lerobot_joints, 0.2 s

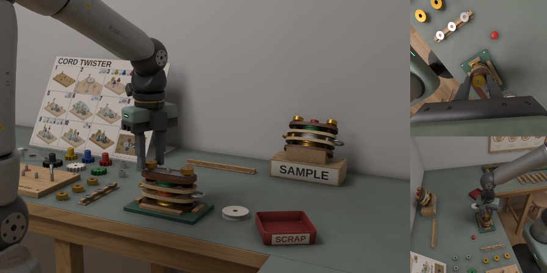R joints 5 0 -8 120 0 61 104, 400 -80 105, 0 0 -100, 90 -44 0, 35. Torso joints 361. Camera -512 -651 435, 87 42 -25, 44 -90 1
{"j1.pos": 4.9, "j2.pos": -0.3, "j3.pos": -7.6, "j4.pos": 119.6, "j5.pos": 0.1, "j6.pos": 60.6, "j7.pos": 103.8, "grip.pos": 32, "t1.pos": 361.3}

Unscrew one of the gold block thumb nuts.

{"j1.pos": 5.0, "j2.pos": -0.3, "j3.pos": -7.5, "j4.pos": 119.7, "j5.pos": 0.1, "j6.pos": 60.5, "j7.pos": 131.3, "grip.pos": 32, "t1.pos": 361.3}
